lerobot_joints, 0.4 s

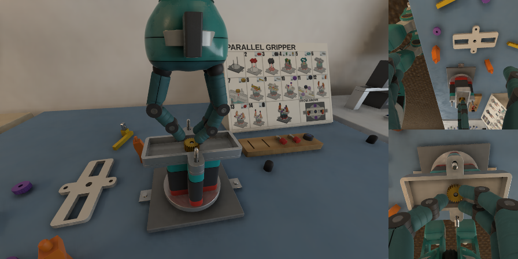R joints 88 40 -67 112 -94 94 0, 376 -36 142, 0 0 -100, 0 -100 0, 12, tips 0 -15 145, 12 15 146, -12 14 146. L joints 75 97 -54 128 -65 74 45, 344 254 225, 0 -30 -95, 100 -7 3, 126, tips 0 75 145, 12 -74 147, -12 -74 147. Torso joints 474. Base. Head -9 30. Camera 197 -15 250, 85 -14 -51, -16 -99 0
{"right_j1.pos": 87.5, "right_j2.pos": 40.0, "right_j3.pos": -66.8, "right_j4.pos": 112.5, "right_j5.pos": -94.1, "right_j6.pos": 94.3, "right_j7.pos": -0.4, "right_grip.pos": 10, "right_thumb_x.pos": 0.0, "right_thumb_y.pos": -15.1, "right_thumb_z.pos": 145.2, "right_index_x.pos": 11.5, "right_index_y.pos": 15.0, "right_index_z.pos": 146.3, "right_middle_x.pos": -11.5, "right_middle_y.pos": 13.6, "right_middle_z.pos": 146.5, "left_j1.pos": 74.8, "left_j2.pos": 96.6, "left_j3.pos": -54.5, "left_j4.pos": 127.8, "left_j5.pos": -65.1, "left_j6.pos": 74.2, "left_j7.pos": 45.2, "left_grip.pos": 100, "left_thumb_x.pos": 0.0, "left_thumb_y.pos": 75.1, "left_thumb_z.pos": 145.4, "left_index_x.pos": 11.5, "left_index_y.pos": -74.1, "left_index_z.pos": 146.5, "left_middle_x.pos": -11.5, "left_middle_y.pos": -74.1, "left_middle_z.pos": 146.5, "t1.pos": 474.1, "forward.pos": 0.0, "left.pos": 0.0, "turn_left.pos": 0.0, "pan.pos": -9.3, "tilt.pos": 30.5}

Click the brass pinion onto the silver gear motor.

{"right_j1.pos": 87.5, "right_j2.pos": 40.0, "right_j3.pos": -66.8, "right_j4.pos": 112.5, "right_j5.pos": -94.1, "right_j6.pos": 94.3, "right_j7.pos": -0.4, "right_grip.pos": 0, "right_thumb_x.pos": 0.0, "right_thumb_y.pos": -4.6, "right_thumb_z.pos": 142.2, "right_index_x.pos": 11.5, "right_index_y.pos": 5.7, "right_index_z.pos": 144.1, "right_middle_x.pos": -11.5, "right_middle_y.pos": 4.8, "right_middle_z.pos": 144.1, "left_j1.pos": 74.8, "left_j2.pos": 96.6, "left_j3.pos": -54.5, "left_j4.pos": 127.8, "left_j5.pos": -65.1, "left_j6.pos": 74.2, "left_j7.pos": 45.2, "left_grip.pos": 100, "left_thumb_x.pos": 0.0, "left_thumb_y.pos": 75.1, "left_thumb_z.pos": 145.4, "left_index_x.pos": 11.5, "left_index_y.pos": -74.1, "left_index_z.pos": 146.5, "left_middle_x.pos": -11.5, "left_middle_y.pos": -74.1, "left_middle_z.pos": 146.5, "t1.pos": 474.1, "forward.pos": 0.1, "left.pos": 0.1, "turn_left.pos": 0.0, "pan.pos": -9.2, "tilt.pos": 30.5}
